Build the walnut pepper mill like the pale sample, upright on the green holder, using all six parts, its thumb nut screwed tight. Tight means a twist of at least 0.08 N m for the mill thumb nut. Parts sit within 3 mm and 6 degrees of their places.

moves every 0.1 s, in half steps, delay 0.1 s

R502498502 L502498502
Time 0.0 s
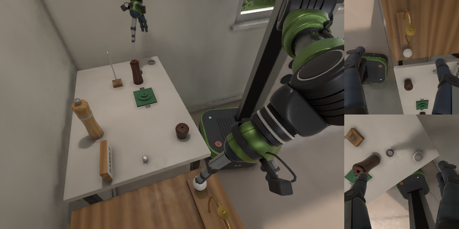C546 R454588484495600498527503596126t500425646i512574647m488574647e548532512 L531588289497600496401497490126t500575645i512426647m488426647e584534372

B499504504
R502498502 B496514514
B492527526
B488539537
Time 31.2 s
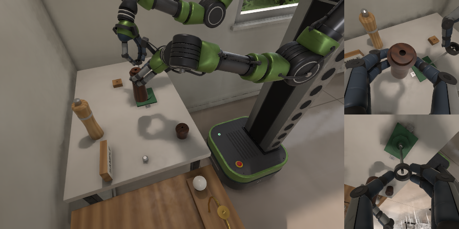C546 R461589414516598492555498584027t500479645i512523646m488522646e541558458 L468583378422560518523500597037t500528645i512473646m488473646e591567364

R498610504
R501610503
R504608502496500498500
R504602500
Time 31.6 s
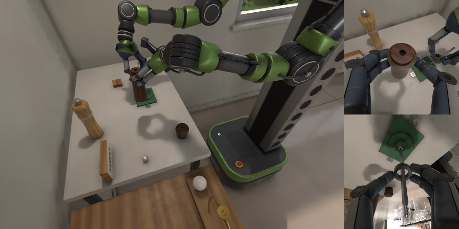C546 R460607414528595484555498583027t500479645i512523646m488522646e539556460 L468583378422560518523500597037t500528645i512473646m488473646e591567364

R504590500
R502576501
R502560501
R502544501
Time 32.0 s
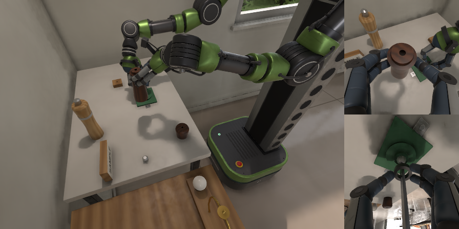C546 R461624414529594483555498584027t500479645i512523646m488522646e537555460 L468583378422560518523500597037t500528645i512473646m488473646e591567364

R502526501
hold
hold
R504498500
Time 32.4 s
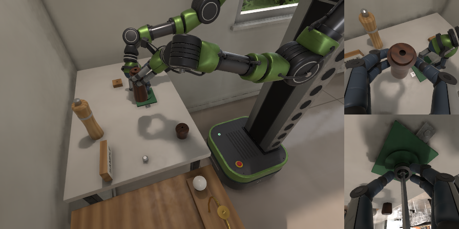C546 R461629414528594483555498583027t500479645i512523646m488523646e536554460 L468583378422560518523500597037t500528645i512473646m488473646e591567364

hold
hold
Rt500504499i500496499m500496499
Rt500501500i500499500m500499500
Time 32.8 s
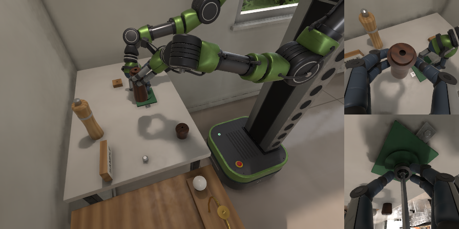C546 R461629414528595483555499583027t500479644i512523646m488523646e536554460 L468583378422560518523500597037t500528645i512473646m488473646e591567364

Rt500499500i500502500m500502500
Rt500498500i500503500m500503500
Rt500496500i500504500m500504500
Rt500497500
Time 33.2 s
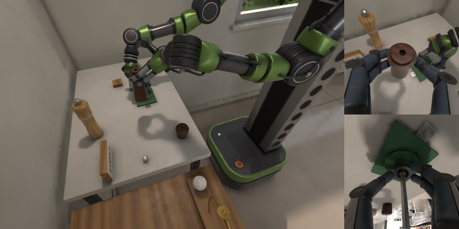C546 R461629414528595483555498583031t500477645i512525647m488525647e536554460 L468583378422560518523500597037t500528645i512473646m488473646e591567364

Rt500497500
Rt500498500
hold
Rt500498501
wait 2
R497486503t500492500i500508500m500508500 L503484514
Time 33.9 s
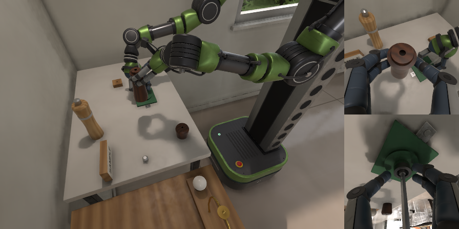C546 R461629414528594483555498583039t500471646i512527647m488527647e536554460 L468583378422560518523500597037t500528645i512473646m488473646e591567364

R491472507 L502470531
R472458520502500501500m500507500 L502452551
R458454536 L502440564
R465464565503500503500 L500428574498500499500
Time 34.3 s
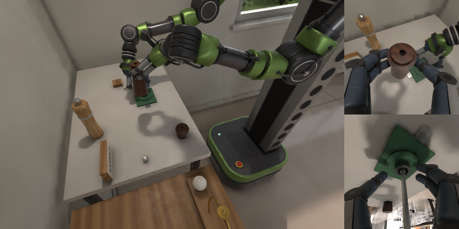C546 R457624417528595484555498584054t500464646i512535647m488535647e534552461 L468577385422560518523500597037t500528645i512473646m488473646e590567366

R483482593504500506500 L499420582
R506500622505500509500 L497418588
R520510644507500514500 L494422589
R528514656514500523500 L489436585
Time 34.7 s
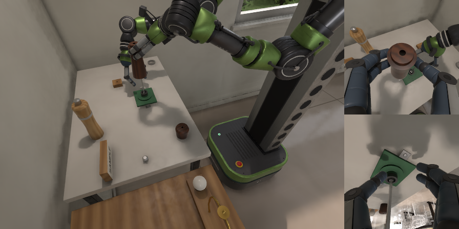C546 R455622435523596486555499583055t500463646i512535647m488535647e537556468 L467565399423561517523501597037t500528645i512473646m488473646e586565371

R533516660520500530500 L486456581500500500500
R533512660520500530500 L487476571
R531508660516500524500 L488490558
R527506654513500516500 L494498539
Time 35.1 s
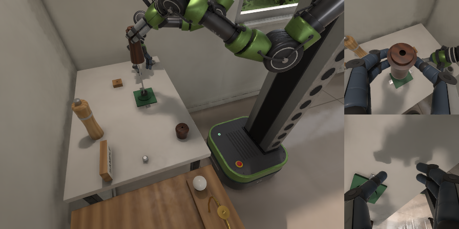C546 R459625459509599494555500583055t500463646i512535647m488535647e549564475 L464559410423561517523501597037t500528645i512473646m488473646e582562375

R524506646509498510500 L498500519
R519504631508498508500 L502498505500500500500
R519502615504500506500
R516500599504500506500
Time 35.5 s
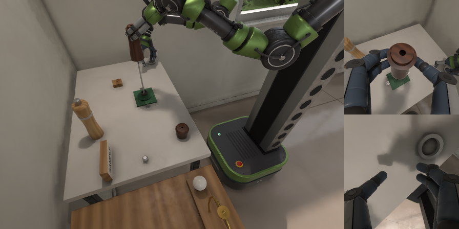C546 R462626483502600499555500584055t500463646i512535647m488535647e556567482 L463560414423561517523501597037t500528645i512473646m488473646e580562377

R513500584
R508498556
R505498528
hold
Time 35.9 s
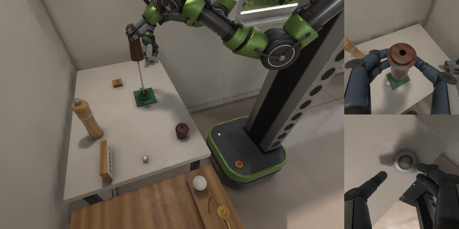C546 R464626496500600500555500584055t500463646i512535647m488535647e557567487 L464559414423562517523501597037t500528645i512473646m488473646e580562377

R504498502
hold
hold
L503516499
L503534499
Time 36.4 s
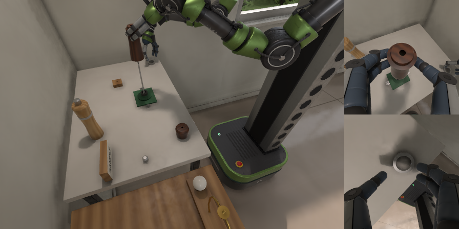C546 R464626497500600500555500584055t500463646i512535647m488535647e557567487 L463560414423561517523501597037t500528645i512473646m488473646e581562377

L503558499
L503572497
L503582497
L503586497
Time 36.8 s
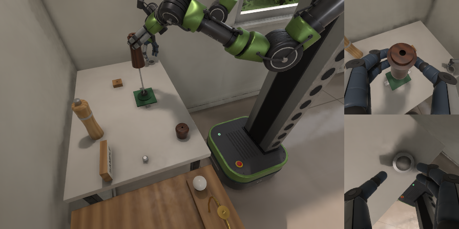C546 R464626497500600500555500584055t500463646i512535647m488535647e557567487 L463571414423562517523501597037t500528645i512473646m488473646e584564377

L503586499
L503586499
L503586499500500500500
L503586497
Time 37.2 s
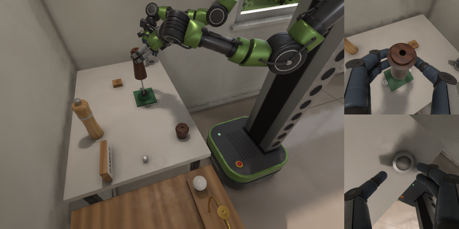C546 R464626497500600500555500584055t500463646i512535647m488535647e557567487 L463584414423562517523501597037t500528645i512473646m488473646e586565376

L505582498
L503576497
L503564499
L503552499
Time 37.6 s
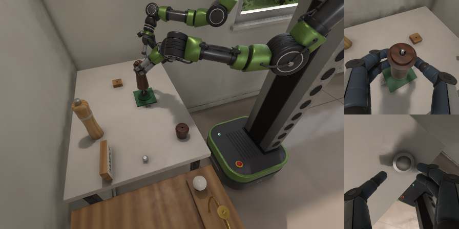C546 R464626497500600500555500584055t500463646i512535647m488535647e557567487 L463599414423562517523501597037t500528645i512473646m488473646e588566376

L504532500
L504516500
hold
hold
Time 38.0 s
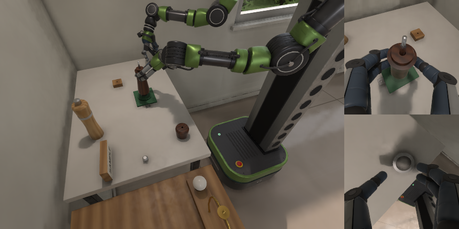C546 R464626497500600500555500584055t500463646i512535647m488535647e557567487 L463604414423562517523501597037t500528645i512473646m488473646e588566376

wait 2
L501498498
L499500497
L499504497
L501506498
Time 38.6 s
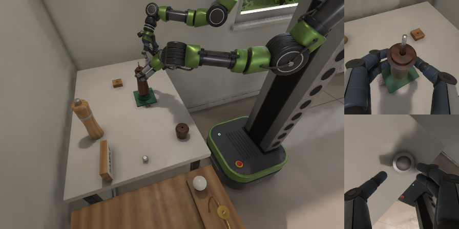C546 R464626497500600500555500584055t500463646i512535647m488535647e557567487 L463604414423562517523501597037t500528645i512473646m488473646e588566376

L501510498
L503510499
L503510499
L503510499
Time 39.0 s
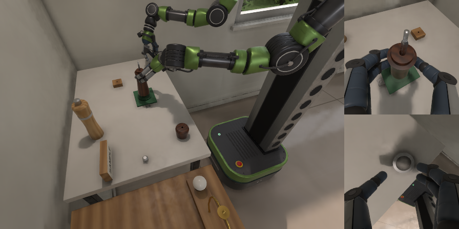C546 R464626497500600500555500584055t500463646i512535647m488535647e557567487 L463606414423562517523501597037t500528645i512473646m488473646e588566376

L503510499
L503510499
L503510499
L503510499
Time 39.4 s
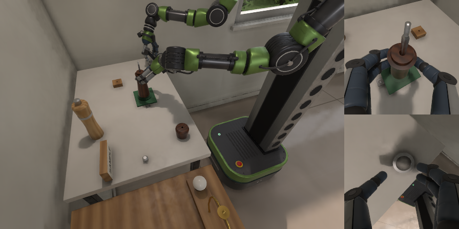C546 R464626497500600500555500584055t500463646i512535647m488535647e557567487 L463608414423562517523501597037t500528645i512473646m488473646e588566376

L503512499i500518494m500514497
L503510499
L503506499
hold
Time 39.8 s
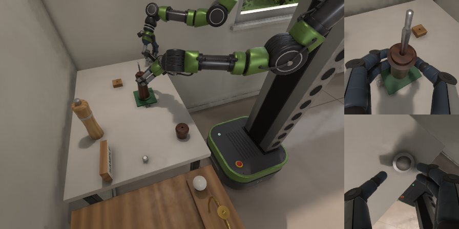C546 R464626497500600500555500584055t500463646i512535647m488535647e557567487 L463610414423562517523501597037t500528645i512473646m488474646e587565376

hold
R498506504 Lt500486497i500514496m500510498
R496516509 Lt500495499i500505499m500504499
R498528510 Lt500501500i500499500m500499500
R499538506 Lt500502500i500498500m500498500
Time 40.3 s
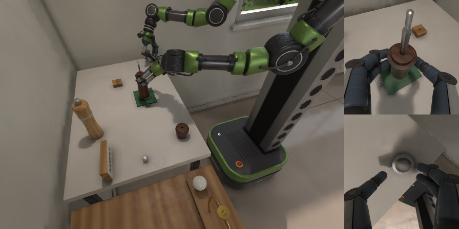C546 R463628497500600500555500584055t500463646i512535647m488535647e556567487 L463610414423562517523501597039t500529645i512472646m488473646e587565376

R502538501 Lt500503500i500497500m500497500
R503532499 Lt500504500i500496500m500496500
R503520499 Lt500506500i500494500m500493500
L503498497
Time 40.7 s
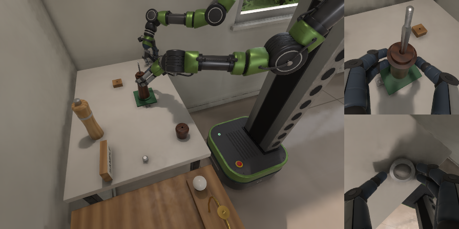C546 R463635498500600500555500584055t500463646i512535647m488535647e555566488 L463610414423562517523501597048t500533645i512467647m488468647e587565376

hold
hold
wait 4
R502496496
hold
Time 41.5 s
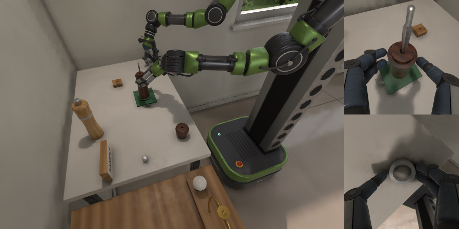C546 R463635498500600500555500584055t500463646i512535647m488535647e555566488 L463611414423562517523501597054t500536645i512464647m488464647e587566376

hold
hold
Rt500504500i500496500m500496500
Rt500505500i500495500m500495500
Rt500505500i500495500m500495500
